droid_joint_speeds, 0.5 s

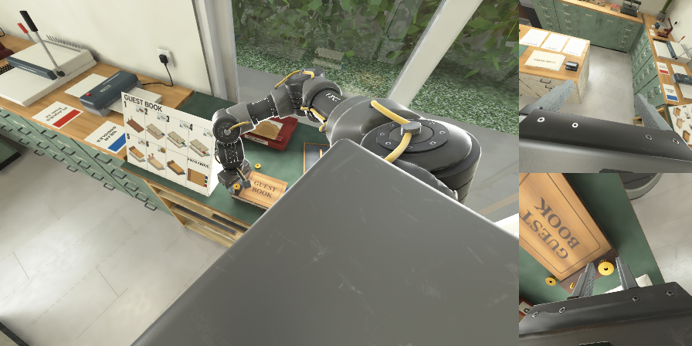R joints 63 41 -92 101 -74 -23 147, 440 -284 65, 0 0 -100, 0 100 0, 38. L joints 40 120 -5 130 -66 -1 -36, 398 563 626, 79 26 -56, 31 -95 0, 110. Torso joints 930. Base. Head -46 56. Camera 99 -51 754, 39 -40 -83, -72 -69 0

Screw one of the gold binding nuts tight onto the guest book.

[0.14, -0.02, -0.23, 0.01, 0.13, 0.07, -1.94, 0.69, 0.00, 0.00, 0.00, 0.00, 0.00, 0.00, 0.00, 0.00, 0.001, 0.000, 0.000, 0.000, 0.00, 0.00]
